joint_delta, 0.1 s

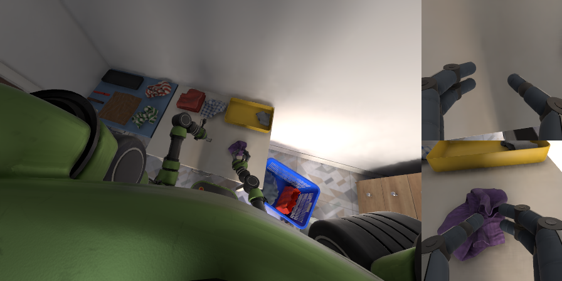R joints -25 -29 96 93 -18 8, 419 -81 816, 89 2 -46, 2 -100 0, 19, tips 0 -19 145, 12 17 146, -12 17 147. L joints 8 -12 114 45 -101 76, 414 173 872, 22 -8 -97, -19 -98 4, 40, tips 0 29 145, 12 -28 147, -12 -28 147. Torso joints 689. Base. Camera 87 18 1670, 37 12 -92, 31 -95 0

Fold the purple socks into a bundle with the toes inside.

R500500500500500500528t500487500i500515500m500514500 L500500500500500500501t500500500i500500500m500500500 B500500500
